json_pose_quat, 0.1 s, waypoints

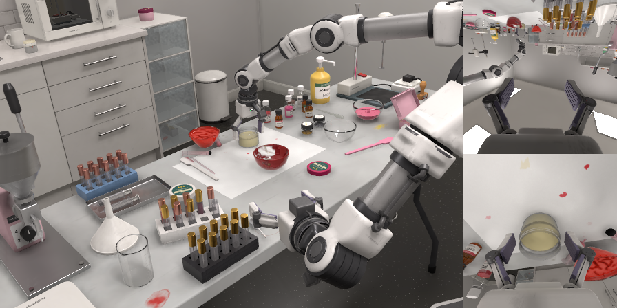R 568 -704 34, 3 -10 -99, 95 30 0, 88. L 686 52 239, 8 -99 -14, 100 8 1, 91. Camera 894 770 717, -16 -88 -45, -97 21 -8
{"right": {"position": [0.568, -0.704, 0.034], "rotation": [0.041, 0.589, 0.806, -0.033], "gripper": 0.088}, "left": {"position": [0.686, 0.052, 0.239], "rotation": [0.483, 0.513, 0.554, -0.443], "gripper": 0.091}}

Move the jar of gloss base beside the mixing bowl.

{"right": {"position": [0.568, -0.702, 0.048], "rotation": [0.042, 0.590, 0.806, -0.033]}, "left": {"position": [0.687, 0.051, 0.238], "rotation": [0.482, 0.511, 0.559, -0.441]}}
